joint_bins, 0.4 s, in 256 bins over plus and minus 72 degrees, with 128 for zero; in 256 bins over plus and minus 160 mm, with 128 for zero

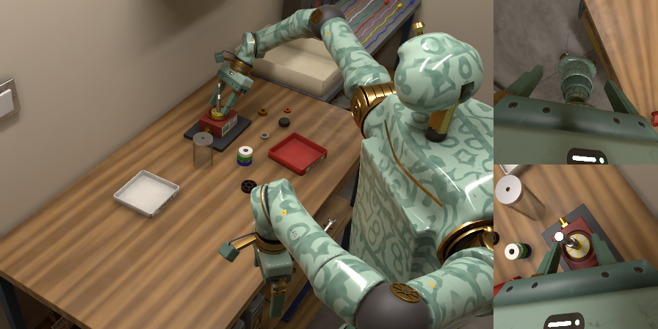R joints 3 104 -51 64 -15 60 -118, 340 -693 95, 53 24 -81, 41 -91 -1, 54. L joints 123 31 -106 115 138 -94 108, 399 101 237, 0 0 -100, 0 -100 0, 110. Torso joints 334. Base. Camera 628 762 1118, -20 -74 -64, -97 22 4

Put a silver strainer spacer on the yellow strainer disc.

130 145 124 131 129 147 119 126 128 128 128 128 128 128 128 255 129 128 128 128
